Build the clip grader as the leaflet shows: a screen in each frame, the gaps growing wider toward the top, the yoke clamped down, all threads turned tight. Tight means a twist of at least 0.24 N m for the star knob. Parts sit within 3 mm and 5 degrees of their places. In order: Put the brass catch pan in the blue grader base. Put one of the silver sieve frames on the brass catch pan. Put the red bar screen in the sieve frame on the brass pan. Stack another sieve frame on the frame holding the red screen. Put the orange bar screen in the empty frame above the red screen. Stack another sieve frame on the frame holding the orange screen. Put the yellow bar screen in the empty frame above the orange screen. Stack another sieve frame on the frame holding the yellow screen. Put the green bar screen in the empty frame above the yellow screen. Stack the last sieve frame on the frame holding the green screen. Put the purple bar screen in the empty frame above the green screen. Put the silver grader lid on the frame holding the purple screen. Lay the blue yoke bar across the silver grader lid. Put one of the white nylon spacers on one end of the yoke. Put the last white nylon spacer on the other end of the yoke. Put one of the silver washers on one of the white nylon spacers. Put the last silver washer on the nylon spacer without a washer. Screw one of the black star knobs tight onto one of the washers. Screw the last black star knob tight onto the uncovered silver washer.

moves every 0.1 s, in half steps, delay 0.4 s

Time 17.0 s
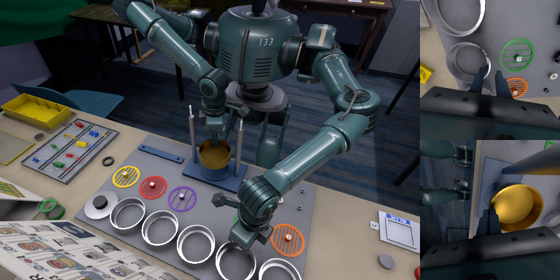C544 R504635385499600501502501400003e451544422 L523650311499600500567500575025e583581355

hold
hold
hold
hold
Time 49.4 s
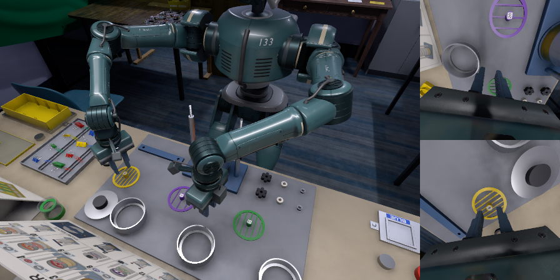C544 R428653374499600501428500430030e417572444 L498644328499600500560501580023e568576358

hold
hold
hold
hold
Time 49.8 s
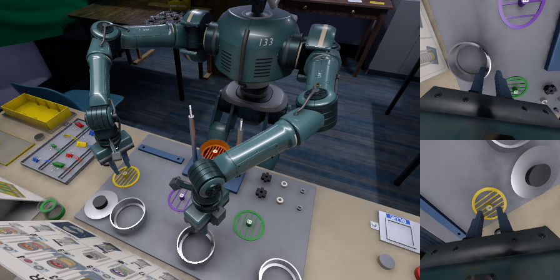C544 R428653374499600501428500430030e417572444 L498649322499600500567501574023e563583360

hold
L500512500
L500524500501500498489
L500534500
L500536500
L500532500
L500522500
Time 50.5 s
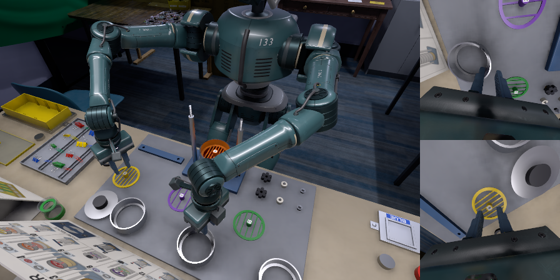C544 R428653374499600501428500430030e417572444 L498650322499600499567502574023e563583360

L500510500
hold
hold
L500500500500500500488
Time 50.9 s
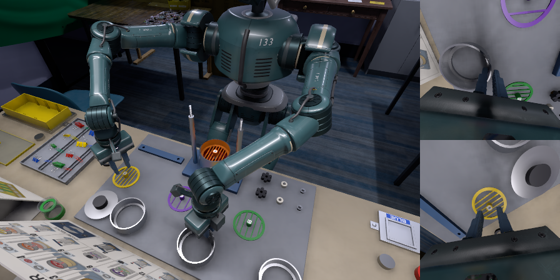C544 R428653374499600501428500430030e417572444 L498657322499600500567501574012e561587360

hold
hold
hold
hold
